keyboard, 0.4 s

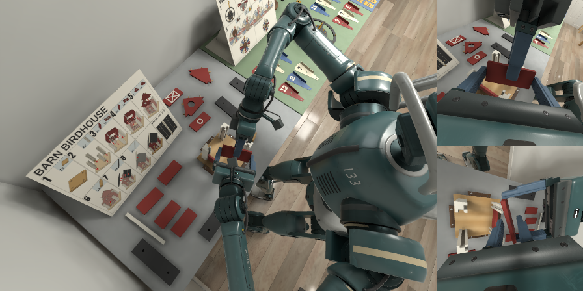R 123 616 237, -12 86 -50, -19 -51 -84, 28. L 119 627 220, 19 51 84, 98 0 -21, 96. Base. Camera 819, 9 92 37, 99 -10 0

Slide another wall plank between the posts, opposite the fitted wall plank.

R> x28 L> x10
